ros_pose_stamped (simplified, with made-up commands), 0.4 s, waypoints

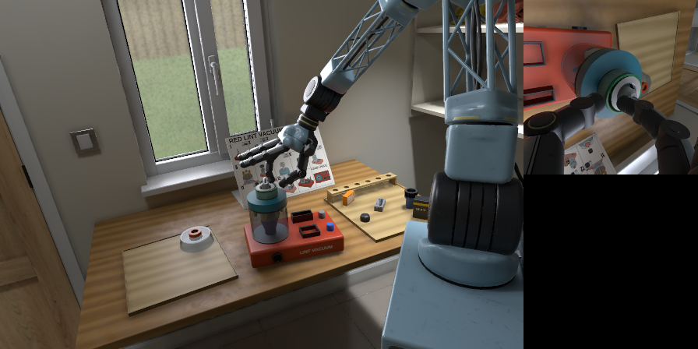R 550 -241 251, 44 30 -85, 69 49 53, 14, tips 0 -20 176, 30 125 157, 0 18 178, -30 124 157. Base. Camera 119 649 699, 44 -80 -40, -89 -44 -10
pose: {position: {x: 0.5503, y: -0.2406, z: 0.2506}, orientation: {x: 0.440, y: 0.854, z: 0.244, w: 0.129}}
gripper: {position: 0.0139}
thumb: {thumb_x: 0.0000, thumb_y: -0.0196, thumb_z: 0.1759}
index: {index_x: 0.0303, index_y: 0.1252, index_z: 0.1566}
middle: {middle_x: 0.0000, middle_y: 0.0176, middle_z: 0.1780}
ring: {ring_x: -0.0303, ring_y: 0.1243, ring_z: 0.1574}
base: {forward: 0.0000, left: 0.0000, turn_left: 0.000}

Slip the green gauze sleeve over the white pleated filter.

pose: {position: {x: 0.5543, y: -0.2376, z: 0.2715}, orientation: {x: 0.445, y: 0.863, z: 0.212, w: 0.111}}
gripper: {position: 0.0359}
thumb: {thumb_x: 0.0000, thumb_y: -0.0321, thumb_z: 0.1760}
index: {index_x: 0.0303, index_y: 0.1251, index_z: 0.1567}
middle: {middle_x: 0.0000, middle_y: 0.0303, middle_z: 0.1779}
ring: {ring_x: -0.0303, ring_y: 0.1259, ring_z: 0.1558}
